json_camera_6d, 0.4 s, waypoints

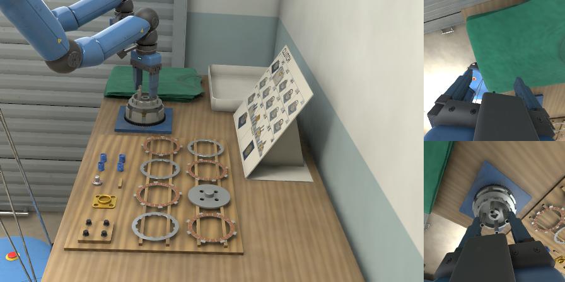R -213 -167 1742, -7 89 45, 74 35 -58, 62. L -321 -327 1991, -7 89 46, 93 22 -28, 94. Base. Camera 777, 7 -89 -46
{"right": {"position": [-0.213, -0.167, 1.742], "rotation": [0.674, -0.292, 0.679, 0.736, 0.351, -0.579], "gripper": 0.062}, "left": {"position": [-0.321, -0.327, 1.991], "rotation": [0.351, -0.407, 0.844, 0.934, 0.221, -0.282], "gripper": 0.094}, "base": [0.000, 0.000, 0.000]}

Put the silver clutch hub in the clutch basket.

{"right": {"position": [-0.213, -0.165, 1.742], "rotation": [0.674, -0.295, 0.677, 0.735, 0.351, -0.580], "gripper": 0.052}, "left": {"position": [-0.321, -0.327, 1.990], "rotation": [0.351, -0.407, 0.843, 0.934, 0.221, -0.282], "gripper": 0.094}, "base": [0.000, 0.000, 0.000]}
